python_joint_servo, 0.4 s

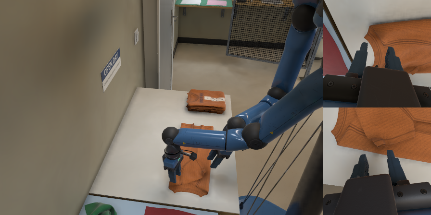R joints -51 2 92 -13 -79 31, 392 85 96, 34 6 -94, 33 -94 6, 38. L joints -5 24 60 -2 -90 -13, 549 181 74, -11 4 -99, -31 -95 0, 36. Torso joints 817. Base. Camera 467 1012 1023, 14 -81 -57, -98 -17 0
right.servo_j([-0.881, 0.041, 1.601, -0.229, -1.371, 0.545])
right.gripper.move(0.038)
left.servo_j([-0.089, 0.426, 1.038, -0.029, -1.579, -0.224])
left.gripper.move(0.036)
torso.move(0.817)
base.move(0.000, 0.000, 0.000)

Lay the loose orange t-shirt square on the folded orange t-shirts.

right.servo_j([-0.888, 0.051, 1.575, -0.212, -1.345, 0.641])
left.servo_j([-0.082, 0.495, 0.900, -0.020, -1.566, -0.134])
